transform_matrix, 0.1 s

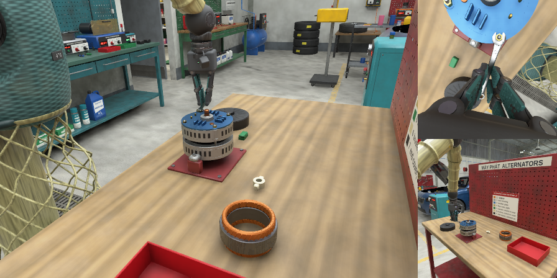R 698 -70 151, 0 0 -100, -99 11 0, 10. Camera 802 -954 424, -10 90 -42, 100 9 -4
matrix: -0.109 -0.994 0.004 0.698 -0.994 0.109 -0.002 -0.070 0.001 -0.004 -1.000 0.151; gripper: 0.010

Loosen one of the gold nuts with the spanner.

matrix: -0.048 -0.999 0.004 0.693 -0.999 0.048 -0.001 -0.070 0.001 -0.004 -1.000 0.150; gripper: 0.000
